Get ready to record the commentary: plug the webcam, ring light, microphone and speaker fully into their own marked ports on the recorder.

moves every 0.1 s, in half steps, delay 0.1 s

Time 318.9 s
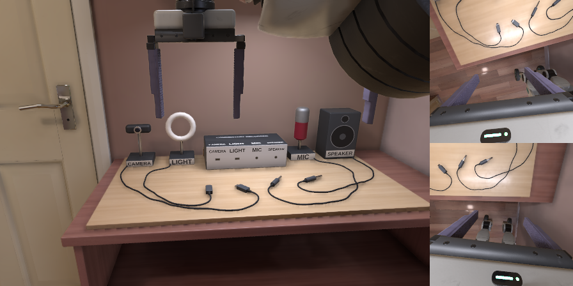C518 R591533385500600500600500495128e648440343 L491528379500600500600500495128e459461311

hold
B505500506
B518500520
L498502502 B533501535
B539502542
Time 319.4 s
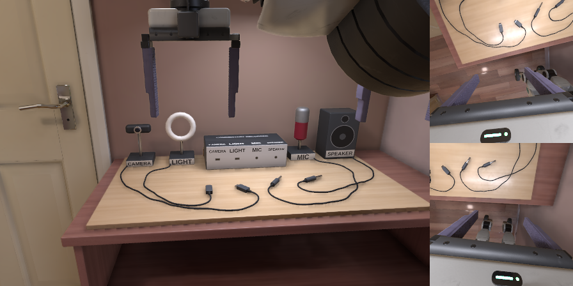C518 R587533389500600501600500499128e646440347 L488527379500600501600500499128e458461310

B534501538
R498498498 B520500522
R501496494
L505496497 B499500500
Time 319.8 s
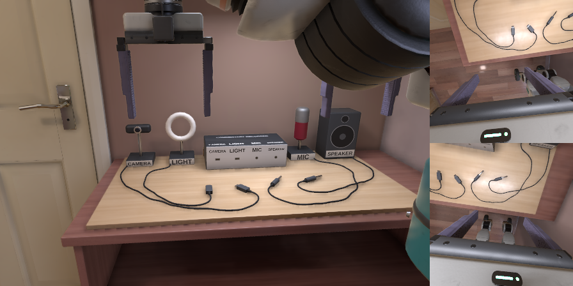C518 R576534403500600500600500508128e638440367 L478528383501600500600499508128e455461311

B500500501
B502500503
B504500504
B505500505
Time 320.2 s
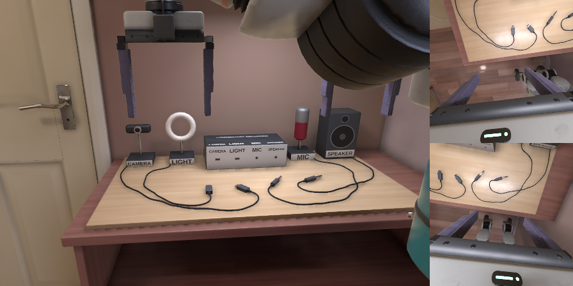C518 R576533402500600500600500509128e638440368 L478528382500600500600500509128e455461311

B506500506
B506500507
B507500508
B508500509
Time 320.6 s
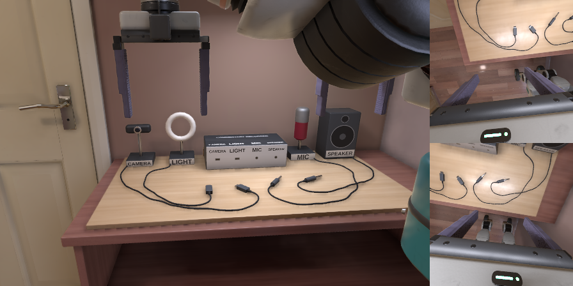C518 R573533405500600500599500511128e636440371 L476528383500600500599500511128e454461311

B509500509
B509501509
B509501510
B509500511
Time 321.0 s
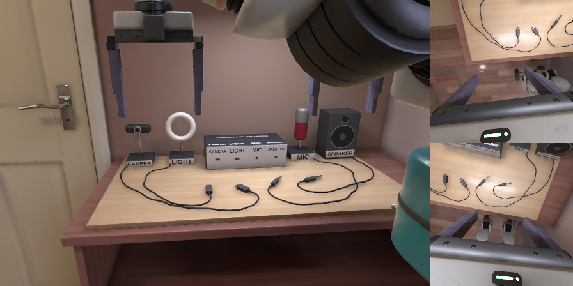C518 R570533408500600500599500514128e633440376 L473528383500600500599500514128e453461311

B510500511
B511500511
B511500512
R500500500 B511500512
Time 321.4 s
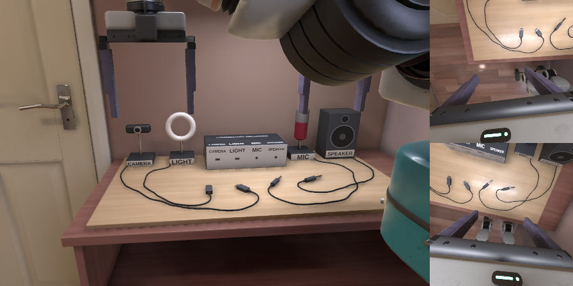C518 R565533412500600500599500517128e630440382 L469528384500600500599500517128e452461310

B510500512
B510500512
B510500512
B511500511
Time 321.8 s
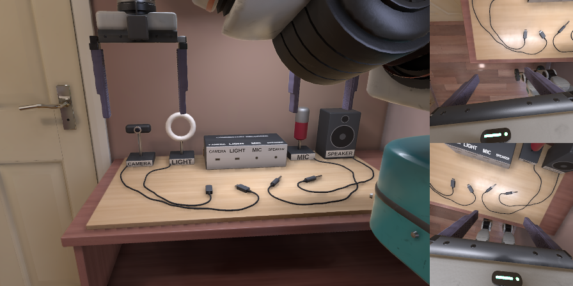C518 R561533415500600500598500520128e626440388 L466528384500600500598500520128e451461310

B510500511
B510500510
B509500510
B508500509
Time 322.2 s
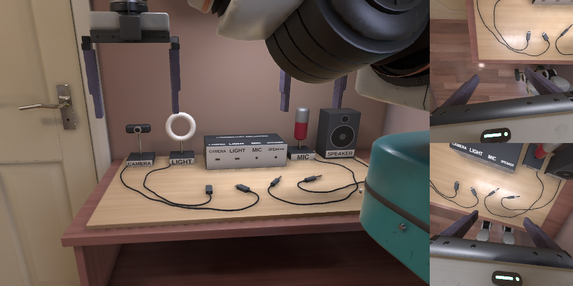C518 R556533419500600500597500524128e623440394 L462528384500600500597500524128e450461310

B508500509
B508500508
B507500507
B505500506
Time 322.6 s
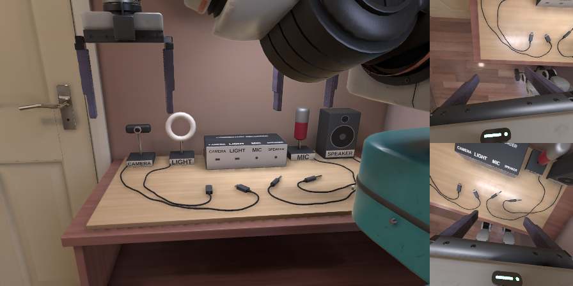C518 R553533422500600500596500526128e620440398 L460528385500600500596500526128e450461310

B505500506
B504500505
B503500504
B502500503
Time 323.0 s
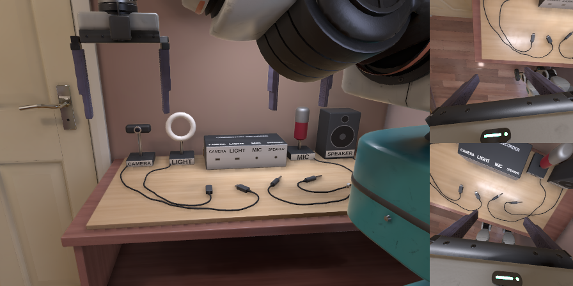C518 R550533423500600500596500528128e618440401 L458528385500600500596500528128e449461310

hold
B501500500
hold
hold
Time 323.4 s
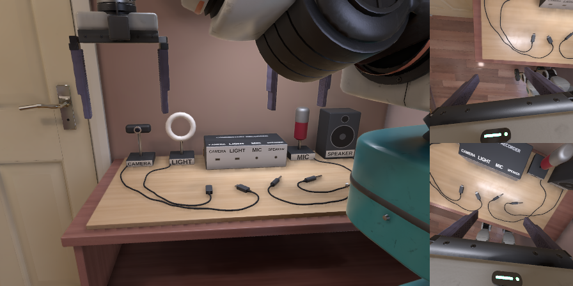C518 R550533423500600500596500528128e617440402 L458528384500600500596500528128e449461310

hold
hold
hold
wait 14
R493506507497504504494 L497510493500500500496
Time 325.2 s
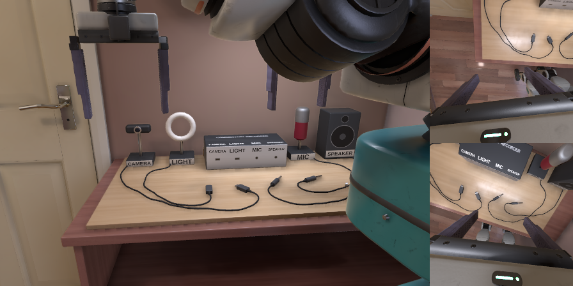C518 R550533424500600500596500528128e617440402 L458528385500600500596500528128e449461310

R485512518492508511479 L490524484500498500486
R475522530487512516500 L483546471500496500500
R468528537482516521473 L476564460500494500474
R463530541482518525500 L470578450500492500500
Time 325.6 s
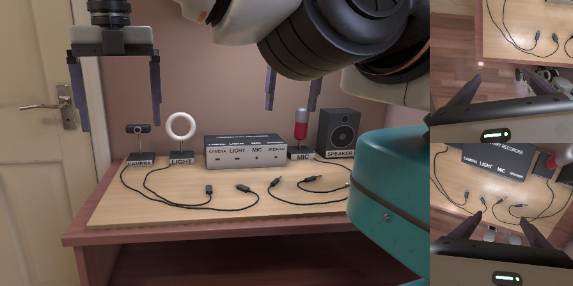C518 R546537428491599493597510521096e618444406 L455535380500600501595500530105e447466306

R462528544484520526486 L468582446500492500488
R460528544486522526500 L472584447500492500500e498662453
R460528544486522526485e512550528 L472586447498492502486e515660460
R462528546487522528500 L476592447498490502500e531628460
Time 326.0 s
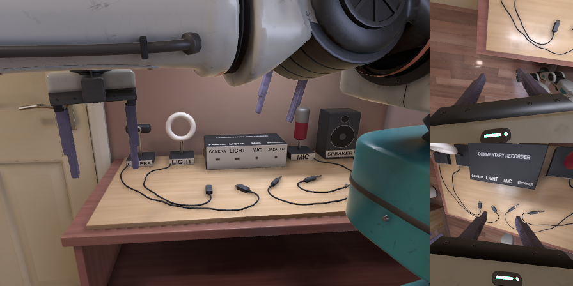C518 R538542436473595484596528506079e621457415 L449551370501600502594499535090e445495295

R462528546487522528486 L492590464500488502489e532586467
R464528547487524528500 L525574494498486502500e511532492
R464524547490524527486 L556552529498486502495e486480522
R471520540492520523500 L560528542500488500500e475454539
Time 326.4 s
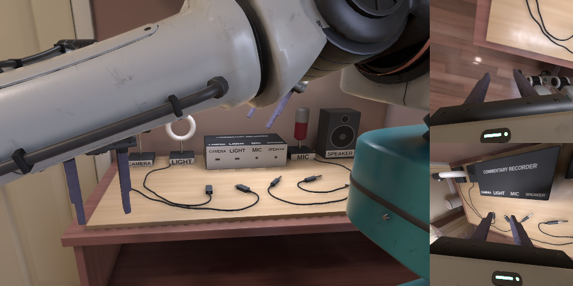C518 R529549448449584481586549483039e624470421 L451571364500600500589500545060e450514289

R476516533495516517500 L551510537500490500500e482474538
R477514527497514516500 L545502534500492500500e497528542
R475516530495516519485 L552502543502494498496
R469520541494522523500 L568502556500492498500e516576576
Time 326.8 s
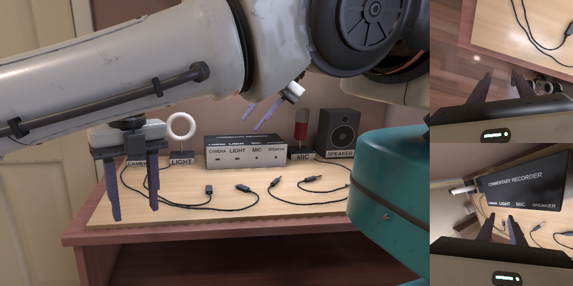C518 R523553455436575485575559471025e625479423 L462574373500600500586500551056e447512298

R466524549493526527488 L580502566500490500496e515558594
R465524551493528529500 L582500568500490500500e512534597
R470522548496526526493 L582500568500490498496e513516595
R478516537497520518500 L582502566500490498500e517506596
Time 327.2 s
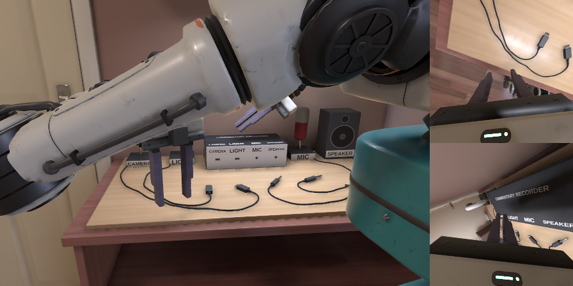C518 R517557464422562493558569456007e626492424 L477574385500600500583501556052e450525317

R486510522498512512500 L582504566502490500496e521496595
R494504509 L582502566502488500500e523488593
L582502566502488498496e529482592
L580502566500490498500e536486587
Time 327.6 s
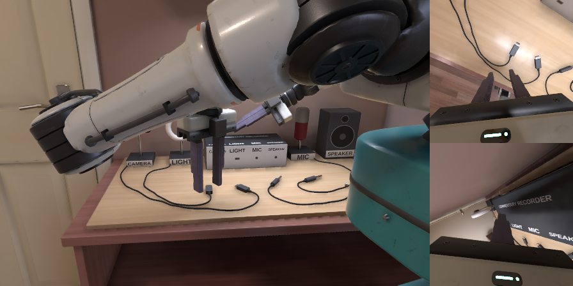C518 R513560469416554500546573450000e625499424 L497575402499600500577501564040e455524339

L579502564500490498497e547496583
L575502559500490498500e549496573
L563502549502492498500e541488559
L543502535502496500500e528490539
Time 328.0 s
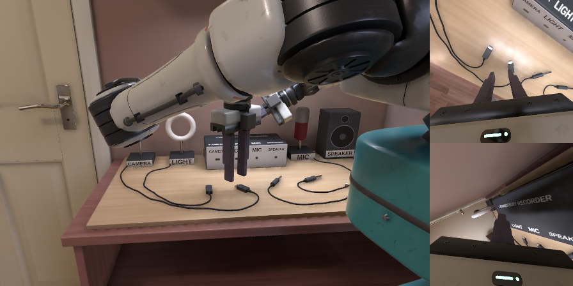C518 R513560469416554500546573450000e625499424 L512575414500600499572501569037e464522358

L523502520502498500500
hold
hold
L500500500
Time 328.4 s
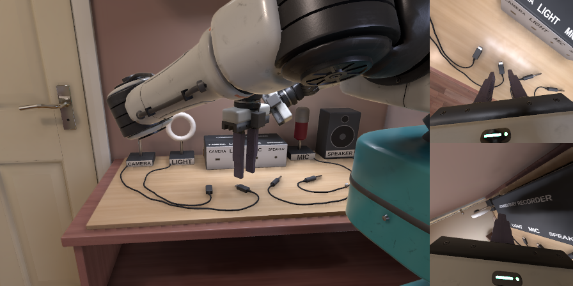C518 R513560469416554500546573450000e625499424 L518575419499600500571501571037e469521364

hold
L500504500
L500514500
L500530500
L502544500
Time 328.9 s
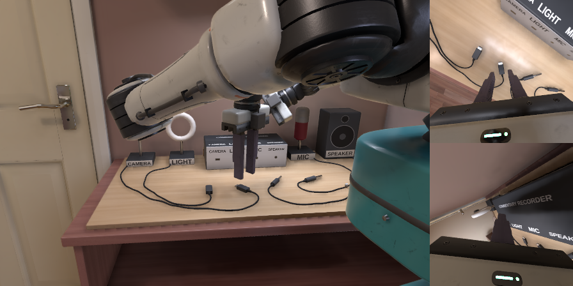C518 R513560469416554500546573450000e625499424 L518577419500600500571500571037e469521363

L500546500
L500536500
L500522500
hold
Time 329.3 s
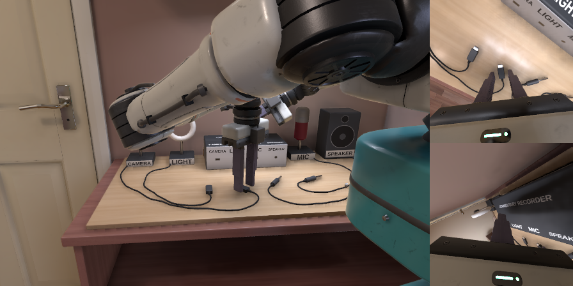C518 R513560469416554500546573450000e625499424 L518585419500600500571500571037e470525362

hold
L500498500500500500463
hold
hold
hold
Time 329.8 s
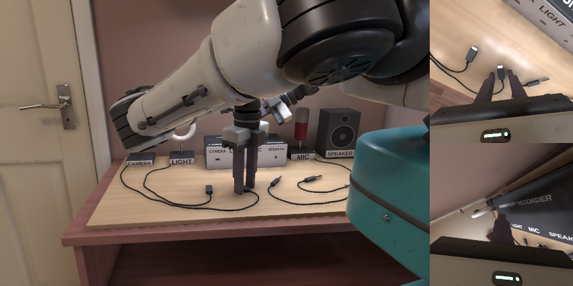C518 R513560469416554500546573450000e625499424 L518587419500600500571500571037e470526362

hold
hold
hold
hold
R498512500 L497488504500506500500
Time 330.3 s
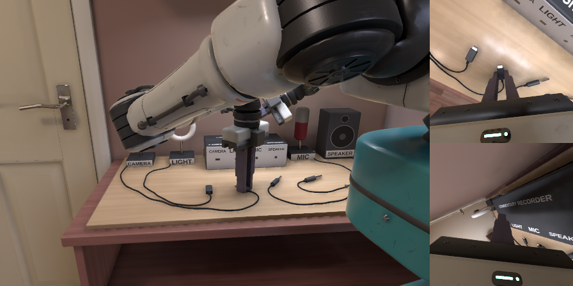C518 R513560469416554500546573450000e625499424 L518587419500600500571500571016e470526362

R498524500 L495474507500514500500
R500532498 L485466518500526500500
R503534496 L475468528500534500500
R501530496 L468478537498536500500
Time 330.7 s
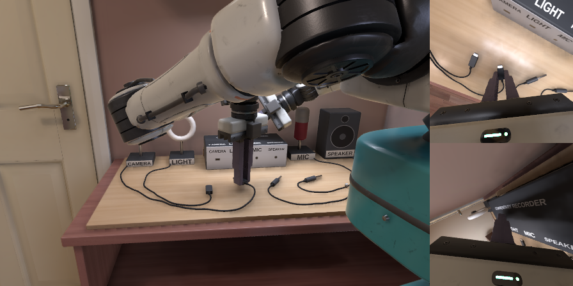C518 R513565469416554500546573450000e624502423 L516581422500600500580500560016e469523363

R499532496 L463488542500536500500
R499534496 L459498550500538500500
L461502554500538500500
L464504559500538500500
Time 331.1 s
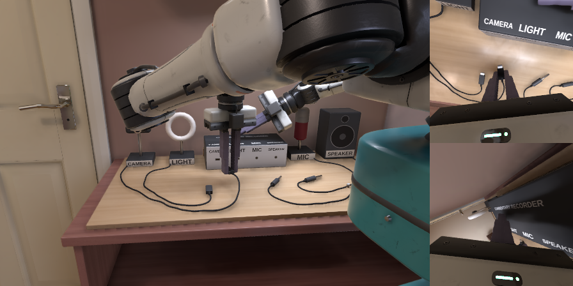C518 R513565469414552501544575451000e625505423 L508578431500600500594500535016e470518366

L468504558502536500500
L478504549502530500500
L488504537500522500500
L494504521
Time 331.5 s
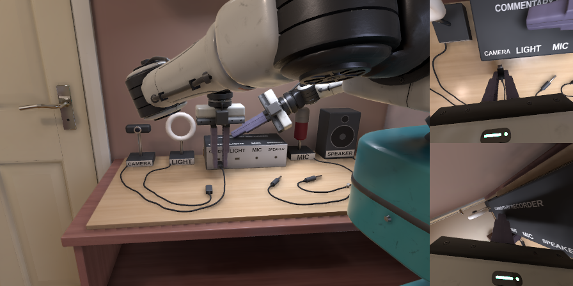C518 R513565469414552501544575451000e625505423 L503579441500600500599500511016e474515371

hold
L497504504502500500500
hold
hold
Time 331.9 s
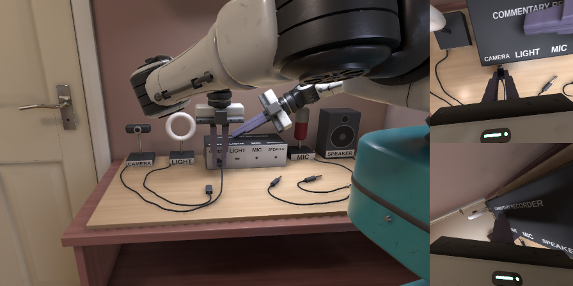C518 R513565469414552501544575451000e625505423 L502579443500600501600500509016e476515373

L498502502498500500500
hold
L499504506
L498506512
L497506516498502500500
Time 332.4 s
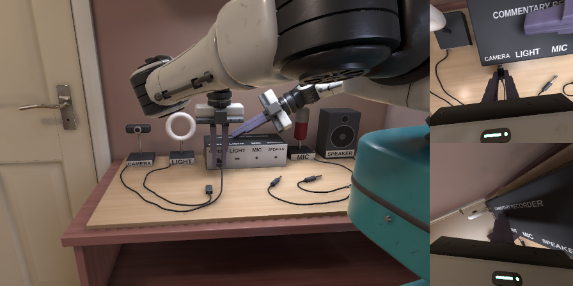C518 R513565469414552501544575451000e625505423 L502579443500600500600500508016e476514373

L497504518
L497502520500500500500
L496502522502500500500
L496504526506500501500
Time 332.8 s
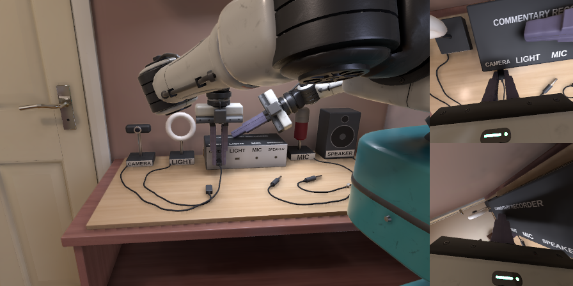C518 R513565469414552501544575451000e625505423 L502579446500600499600500508016e479514375

R499534494 L497504532508500501500
L497504528508500499500e503492507
hold
L498504524
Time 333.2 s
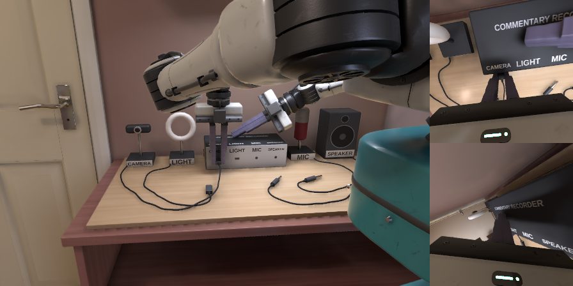C518 R513565469414552502544575451000e625505423 L502579448499600500600501507016e481513376

hold
hold
L498502512502500500500
L497502504500500500500
L500502502500500500500
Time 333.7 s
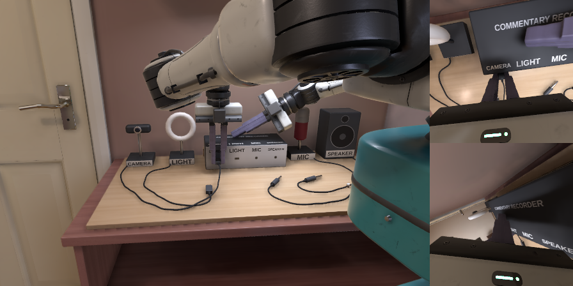C518 R513565469414552502544575451000e625505423 L502579448500600500600500507016e481512377

L500502502
hold
hold
L500502502498500498515
hold
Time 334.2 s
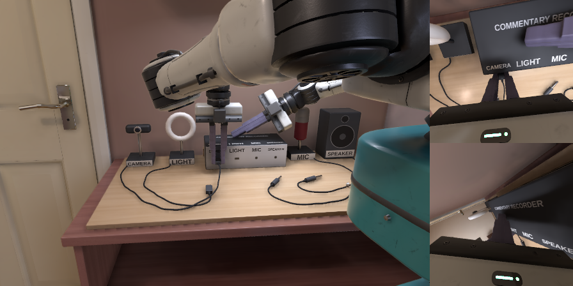C518 R513565469414551502544575451000e625505423 L502579448499600500600501507016e480512376

hold
hold
hold
hold
L498498502
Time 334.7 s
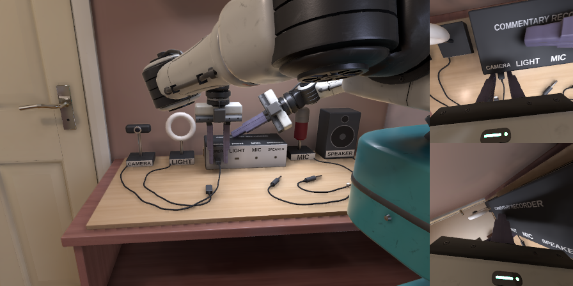C518 R513565469414551502544575451000e625505423 L502579448500600500600500507031e480512376

L498486498
L505474483500502500495
L515468460
L515476436500500500492
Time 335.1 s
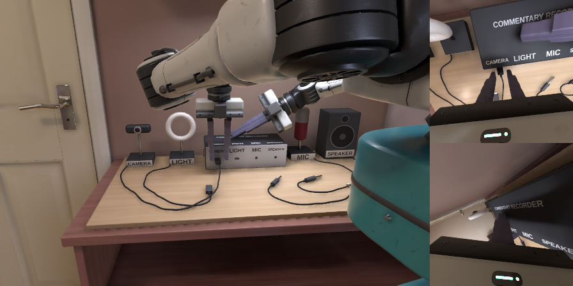C518 R513565469414551502544575451000e625505423 L502575446500600500600500507031e478512375

L502490417498500500500
L477504417
L452510433498502498500e443502440
L449516455
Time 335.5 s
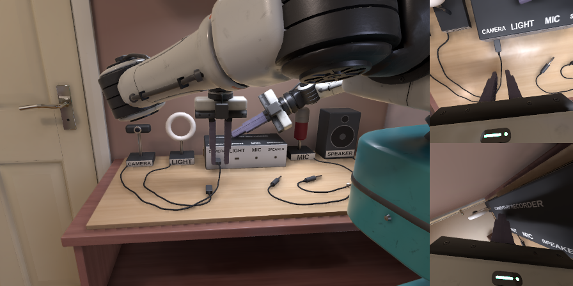C518 R513565469414551502544575451000e625505423 L501572428499600501600501506023e466514365

L465520476
L485518491
L494512499
hold
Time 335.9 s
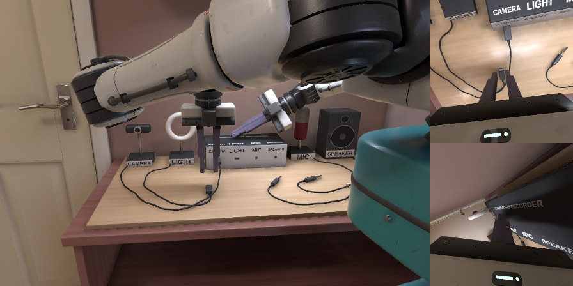C518 R513565469414551502544575451000e625505423 L495575423500600501600500505023e460514357

hold
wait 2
L497502504
L497504506
hold
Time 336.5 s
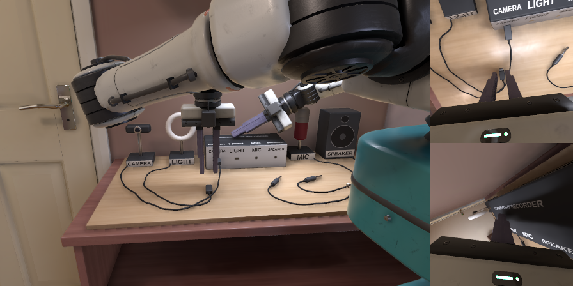C518 R513565469414551502544575451000e625505423 L495575423500600500600500505023e460514357

hold
L497504504
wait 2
L499512504
L500524502500502500500
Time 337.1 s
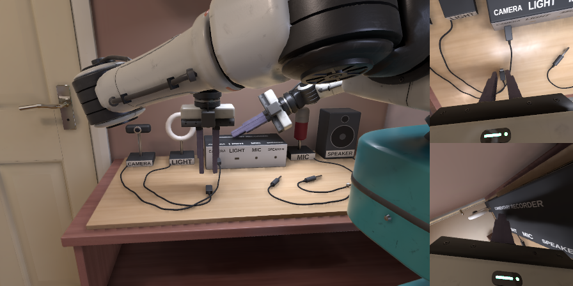C518 R513565469414551502544575451000e625505423 L495576423500600500600500505023e460514357

L500534498
L499540492
L498536488
L499528484
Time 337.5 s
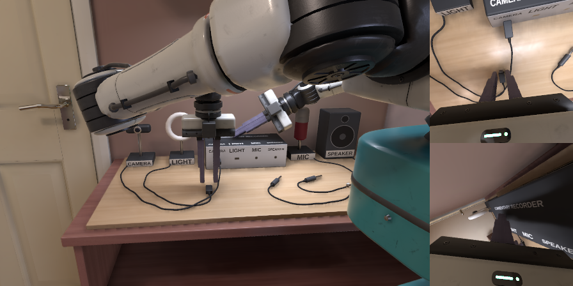C518 R513565469414551502544575451000e625505423 L495583422500600500600500504023e460517356

L499522484
L498520486498502500500
L499512492
hold
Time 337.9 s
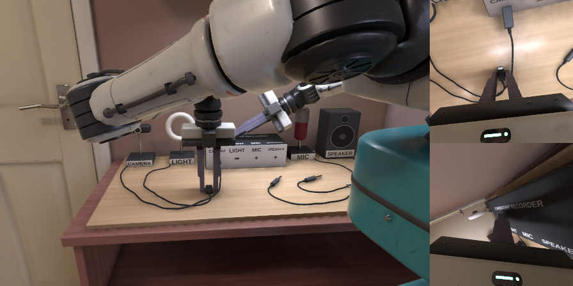C518 R513565469414551502544575451000e625505423 L495586418500600500600500504023e459519352

hold
L497504504500500500477
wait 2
L500502502
hold
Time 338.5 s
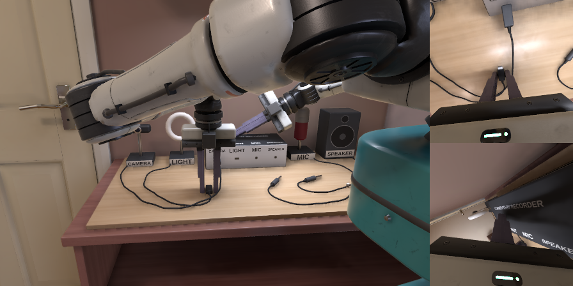C518 R513565469414551502544575451000e625505423 L495587418500600500600500504019e459519352

hold
hold
hold
L497492504
L499478506
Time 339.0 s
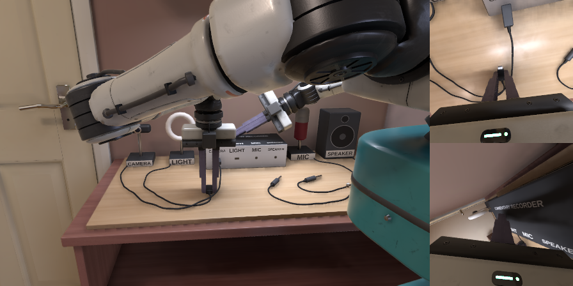C518 R513565469414551502544575451000e625505423 L495587418500600500600500504016e459519352

L508458513500498500500
L520446528
L539462549498498500500
L556488566
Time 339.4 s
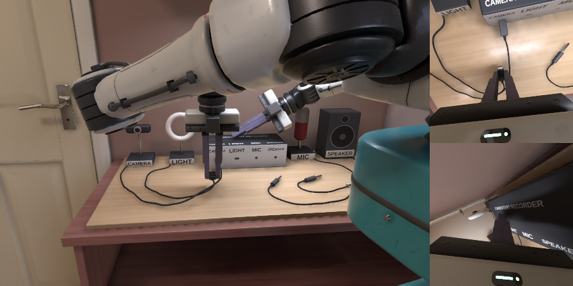C518 R513565469414551502544575451000e625505423 L497578421500600501600500504016e460516356

L566506570500498500500e564496569
L568514568e565496561
L556516566502498500500
L540516563
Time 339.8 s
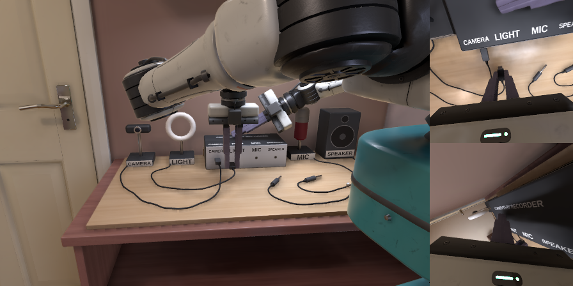C518 R513565469414551502544575451000e625505423 L511577435500600500600500506016e474515370

L522512552
L507508534
L499506518500498498500
hold
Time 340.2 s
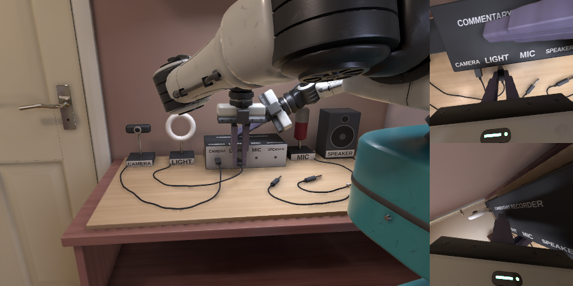C518 R513565469414551502544575451000e625505423 L517579445500600500600500507016e484514378

L498502502500500500500
hold
L498504502
hold
hold
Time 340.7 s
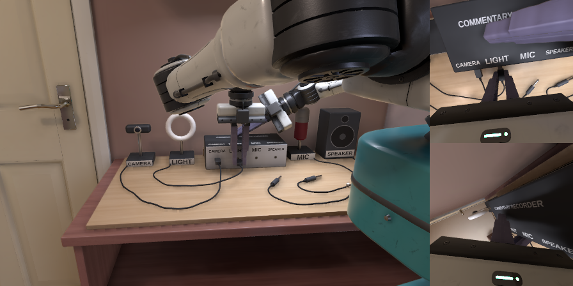C518 R513565469414551502544575451000e625505423 L517579446500600500600500507016e484514378

L497504508
L496504513
L497502516
L497502516
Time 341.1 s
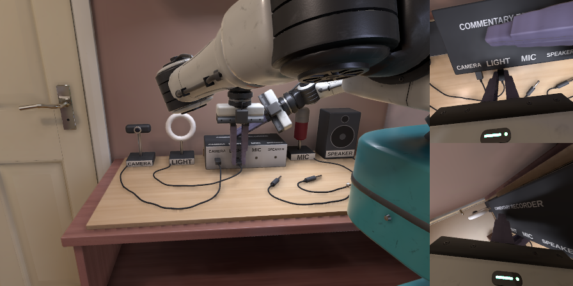C518 R513565469414551502544575451000e625505423 L517579447500600500600500507016e485514379

L497504520502500500500
L496504524504500501500
L495504530506500501500
L496504536508500499500
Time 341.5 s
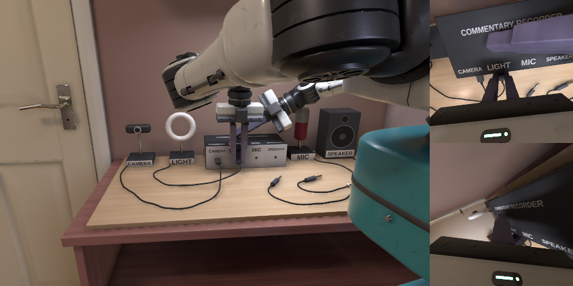C518 R513565469414552502544575451000e625505423 L517579450500600500600500507016e488513380

L495504528508500499500
hold
L495504528
hold
L496504526
L497504516504500501500
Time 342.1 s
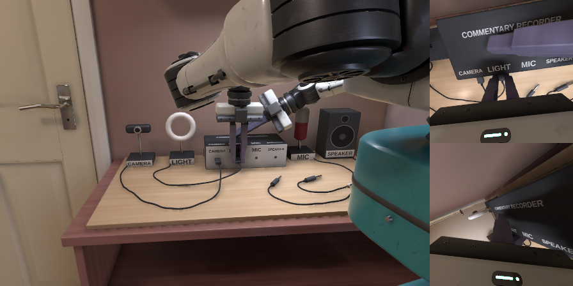C518 R513565469414552502544575451000e625505423 L517579450500600500600500507016e489513381

L497502506500500500500
L498502502
hold
hold
